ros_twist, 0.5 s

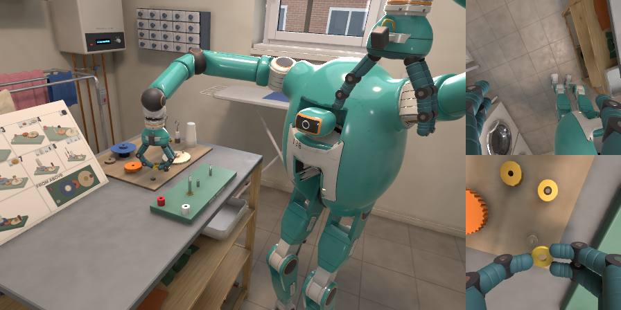R 489 -350 59, 1 0 -100, -71 70 -1, 17, tips 0 -20 130, 12 15 130, -12 14 130. L 395 279 405, 0 0 -100, 0 -100 0, 126, tips 0 75 145, 12 -74 147, -12 -74 147. Base. Camera 899 482 540, -61 -67 -42, -76 65 5

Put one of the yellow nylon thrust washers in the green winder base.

right_twist: {linear: {x: -0.104, y: 0.176, z: 0.020}, angular: {x: 0.00, y: 0.00, z: 0.00}}
right_gripper: {position: 0.002}
right_thumb: {thumb_x: 0.000, thumb_y: 0.000, thumb_z: 0.000}
right_index: {index_x: 0.000, index_y: 0.000, index_z: 0.000}
right_middle: {middle_x: 0.000, middle_y: 0.000, middle_z: 0.000}
left_twist: {linear: {x: 0.000, y: 0.000, z: 0.000}, angular: {x: 0.00, y: 0.00, z: 0.00}}
left_gripper: {position: 0.126}
left_thumb: {thumb_x: 0.000, thumb_y: 0.000, thumb_z: 0.000}
left_index: {index_x: 0.000, index_y: 0.000, index_z: 0.000}
left_middle: {middle_x: 0.000, middle_y: 0.000, middle_z: 0.000}
cmd_vel: {linear: {x: 0.000, y: 0.000}, angular: {z: 0.000}}
